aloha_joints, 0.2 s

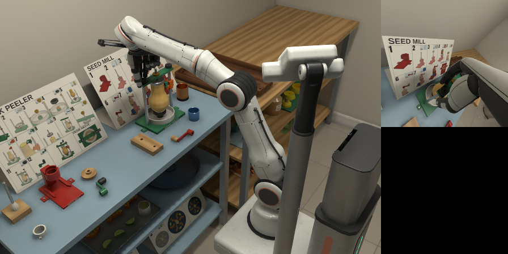R joints -7 20 60 -65 99 37, 710 -31 246, 5 0 -100, 51 -86 3, 48, tips 18 31 177, 34 95 178, 15 107 180, -14 58 91, -31 55 84. Torso joints 334. Base. Camera -325 853 985, 53 -60 -59, -77 -64 -4
[-0.130, 0.342, 1.054, -1.128, 1.725, 0.639, 0.35, 0.018, 0.031, 0.177, 0.034, 0.095, 0.178, 0.015, 0.107, 0.180, -0.014, 0.058, 0.091, -0.031, 0.055, 0.084, 0.334, 0.000, 0.000, 0.000]

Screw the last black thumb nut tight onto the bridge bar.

[-0.131, 0.349, 1.041, -1.159, 1.779, 0.624, 0.21, 0.021, 0.037, 0.176, 0.034, 0.095, 0.178, 0.007, 0.088, 0.173, -0.014, 0.058, 0.093, -0.030, 0.055, 0.084, 0.334, 0.000, 0.000, 0.000]
